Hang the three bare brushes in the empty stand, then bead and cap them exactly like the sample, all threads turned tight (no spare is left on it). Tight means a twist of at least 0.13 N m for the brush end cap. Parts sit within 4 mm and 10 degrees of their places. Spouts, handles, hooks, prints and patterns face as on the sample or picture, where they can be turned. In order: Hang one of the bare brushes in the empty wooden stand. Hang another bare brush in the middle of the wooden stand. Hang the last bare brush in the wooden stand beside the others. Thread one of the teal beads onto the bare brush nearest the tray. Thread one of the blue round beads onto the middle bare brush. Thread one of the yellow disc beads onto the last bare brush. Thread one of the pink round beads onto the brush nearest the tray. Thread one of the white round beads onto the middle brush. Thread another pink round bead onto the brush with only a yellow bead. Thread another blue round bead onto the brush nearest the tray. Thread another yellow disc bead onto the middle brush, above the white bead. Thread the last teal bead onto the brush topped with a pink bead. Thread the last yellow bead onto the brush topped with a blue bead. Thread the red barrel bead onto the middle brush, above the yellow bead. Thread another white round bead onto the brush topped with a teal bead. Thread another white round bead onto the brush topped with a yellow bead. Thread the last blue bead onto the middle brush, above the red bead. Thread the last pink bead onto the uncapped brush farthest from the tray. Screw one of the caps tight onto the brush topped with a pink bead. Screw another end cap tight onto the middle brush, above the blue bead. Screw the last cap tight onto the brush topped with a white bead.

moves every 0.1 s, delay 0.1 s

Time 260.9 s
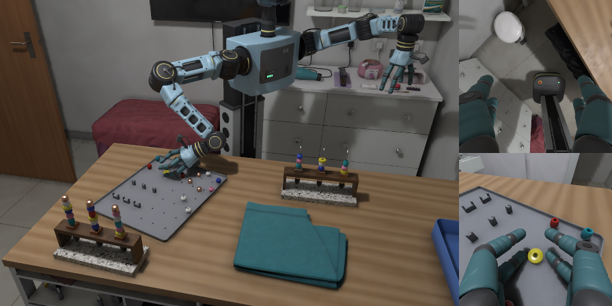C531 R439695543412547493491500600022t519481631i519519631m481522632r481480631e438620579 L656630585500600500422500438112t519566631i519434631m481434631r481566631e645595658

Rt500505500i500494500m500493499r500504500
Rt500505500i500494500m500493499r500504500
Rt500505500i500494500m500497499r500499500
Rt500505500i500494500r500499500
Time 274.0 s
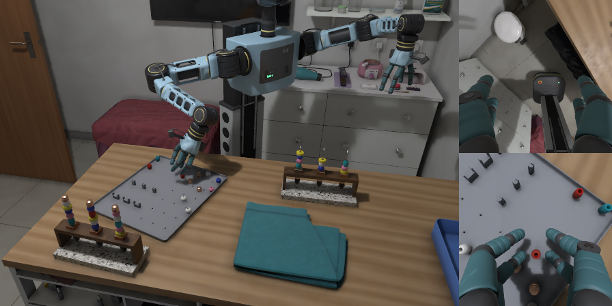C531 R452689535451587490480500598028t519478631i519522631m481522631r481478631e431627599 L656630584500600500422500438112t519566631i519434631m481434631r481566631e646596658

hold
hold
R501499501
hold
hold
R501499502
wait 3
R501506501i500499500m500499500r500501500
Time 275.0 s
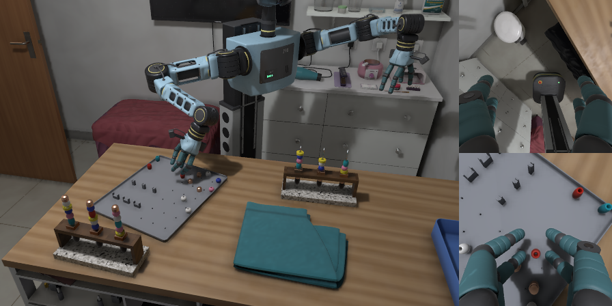C531 R453689535451587490480500598028t519478631i519522631m481522631r481478631e431627598 L656630584500600500422500438112t519566631i519434631m481434631r481566631e646596658

R501512501t500504499i500493498m500494498r500506498
R501518501t500500501i500499500m500499500r500501500
R500518502t500504499i500494498m500494498r500506498
R500513502t500500501i500502501m500501501r500499501
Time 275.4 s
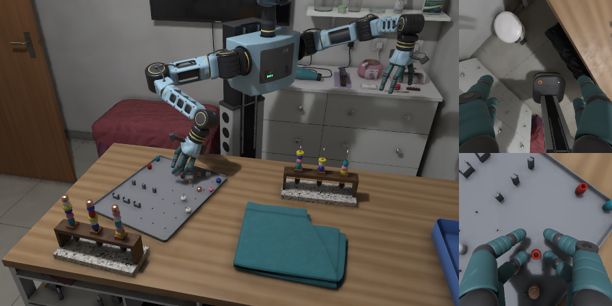C531 R453693535451587490480500598023t519479631i519519630m481519630r481481630e431627597 L656630584500600500422500438112t519566631i519434631m481434631r481566631e646596658

R500507502500500500500
Ri500503501
hold
hold
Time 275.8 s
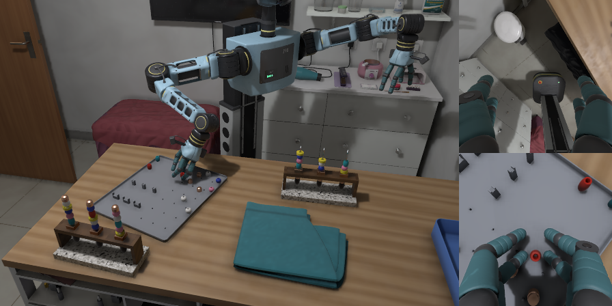C531 R453695535451587490480500598024t519480632i519520631m481520631r481480631e431627596 L656630585500600500422500438112t519566631i519434631m481434631r481566631e646596658

Rt500506499i500495500m500495500r500505500
hold
Rt500506500i500495500m500495500r500505500
Rt500505500i500495500m500495500r500505500
Rt500505500i500495500m500499500r500501500
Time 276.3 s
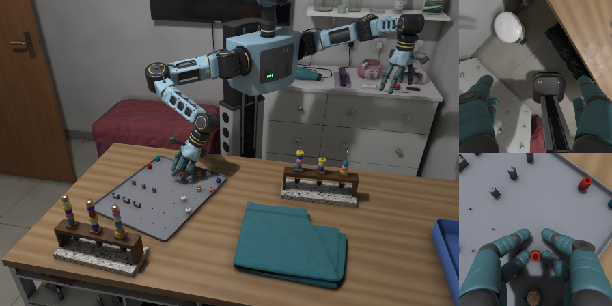C531 R453695535451587490480500598012t519487631i519515631m481515631r481485631e431627596 L656630584500600500422500438112t519566631i519434631m481434631r481566631e646596658

Rt500505500i500495500m500500499
Rt500505500i500495500m500500499
R500498501t500505500i500495500
R500491501t500504500i500495500
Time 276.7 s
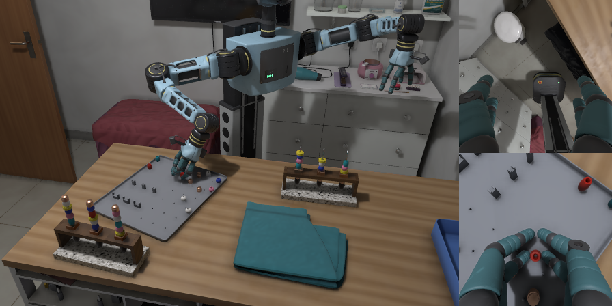C531 R453695535451587490480500598001t519492631i519509631m481516631r481484631e431627596 L656630584500600500422500438112t519566631i519434631m481434631r481566631e646596658

R503483501t500501500i500499499m500499500r500503499e500504502
R513474499501496499500t500503498i500494497m500494498r500508497
R527469496502491498500t500507496i500489494m500488496r500513495
R546466491503484496500t500509495i500485492m500484493r500517493
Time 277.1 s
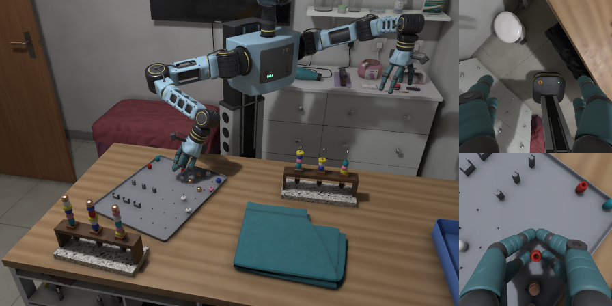C531 R455690535452587489478500598000t519494631i519507631m481516631r481486631e431627597 L656630585500600500422500438112t519566631i519434631m481434631r481566631e646596658

R563465487504478495500t500503499i500494498m500493498r500507498
R574464484504475494500t500500499i500498499m500496499r500504499
R579464484504473494500
R581464484503472495500t500501499
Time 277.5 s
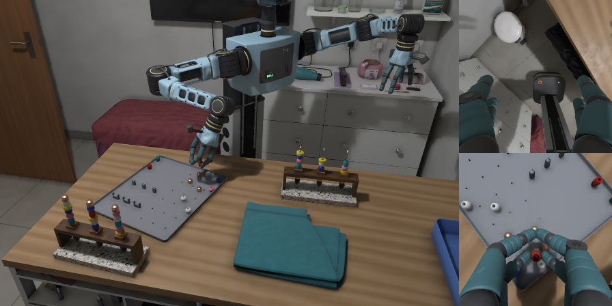C531 R477678530461590482454498589000t519494630i519507630m481515631r481486631e436625584 L656630584500600500422500438112t519566631i519434631m481434631r481566631e646596658

R582464484502471495500
R583464484501471496500
R584464484501471496500
R584464484500471497500
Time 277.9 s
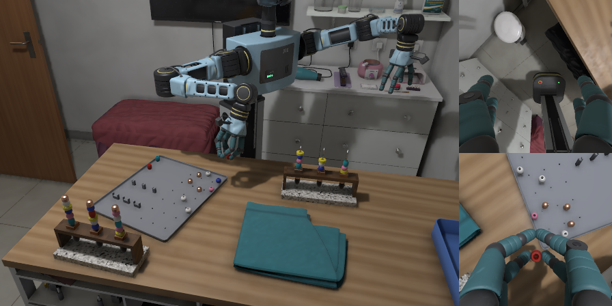C531 R499669525470592474432498573000t519494630i519507630m481515631r481486631e444621572 L656630584500600500422500438112t519566631i519434631m481434631r481566631e646596658

R584465484499471497500e552475459
R583465484498471497500e553473465
R583464484497471498500
R583464484495471499500
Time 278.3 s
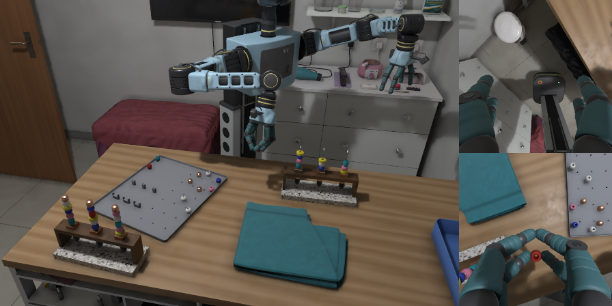C531 R525658519481592467413500549000t519494630i519507630m481515631r481486631e459614558 L656630584500600500422500438112t519566631i519434631m481434631r481566631e646596658

R584465484494471499500t500503500i500497499
R585469484494471500500
R584474483493471500500
R578485485493473501500t500502499
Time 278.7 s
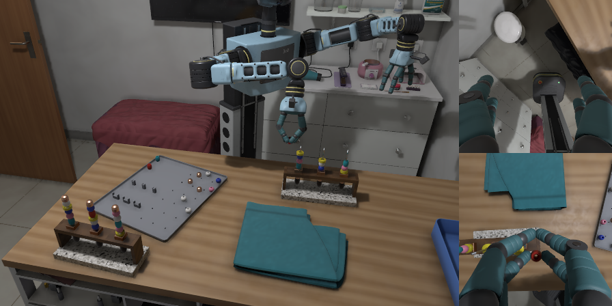C531 R551647513493591458402501520000t519494631i519507630m481515631r481486631e478607551 L656630585500600500422500438112t519566631i519434631m481434631r481566631e646596658

R569495486493476501500e551491496
R553503490494482501500e540496498
R537506492495487500500
R521505496
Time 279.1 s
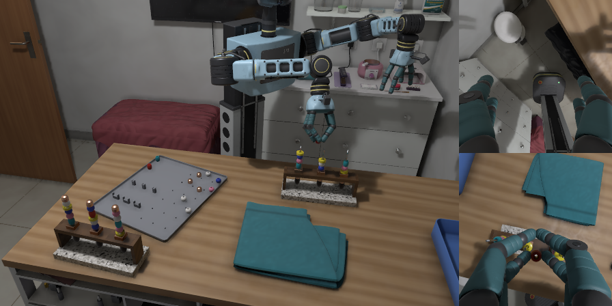C531 R574646509502588452400500494000t519494631i519507631m481515631r481486631e497603549 L656630585500600500422500438112t519566631i519434631m481434631r481566631e646596658

R510503498
hold
R501500500499499500500
hold
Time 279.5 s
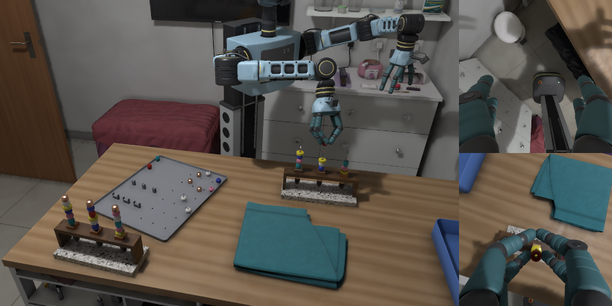C531 R576647508504587450400500491000t519494631i519507631m481515631r481486631e498603549 L656630585500600500422500438112t519566631i519434631m481434631r481566631e646596658

hold
R499503501
R499507501
R499512501
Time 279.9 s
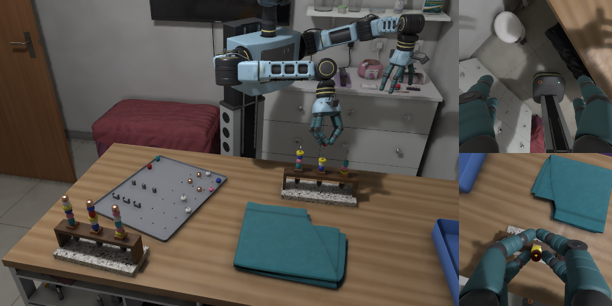C531 R577647508504587450400500491000t519494631i519507631m481515631r481486631e499604549 L656630585500600500422500438112t519566631i519434631m481434631r481566631e646596658

R499515501
R499522501
R499527501
R499527501
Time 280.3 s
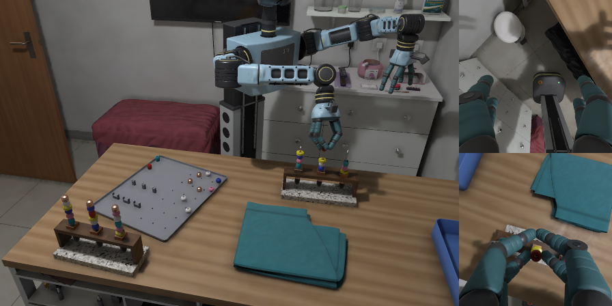C531 R577652508504586450400500491000t519494631i519507631m481515631r481486631e498605548 L656630585500600500422500438112t519566631i519434631m481434631r481566631e646596658

R500523501
R500514501
hold
hold
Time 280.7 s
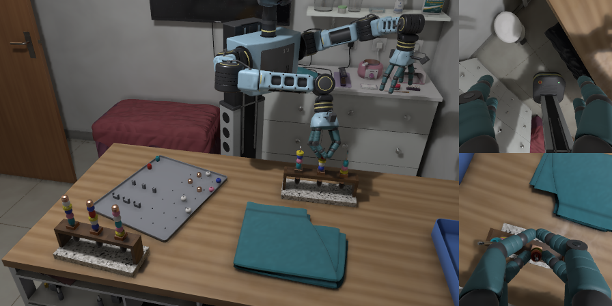C531 R577660508504587450400500491000t519494631i519507631m481515631r481486631e498608547 L656630585500600500422500438112t519566631i519434631m481434631r481566631e646596658

R499500502
hold
hold
hold
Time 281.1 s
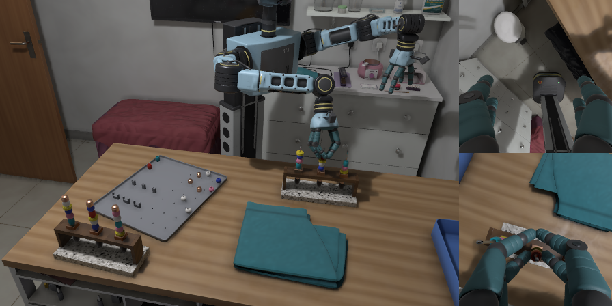C531 R577660508504587450400500491000t519494631i519507631m481515631r481486631e498609547 L656630585500600500422500438112t519566631i519434631m481434631r481566631e646596658

hold
Rt500497500i500501499m500498499r500502499
Rt500490501i500508501m500503500r500496500
Rt500486501i500513501m500506500r500493500
Rt500488500i500512501r500493500
R499499502
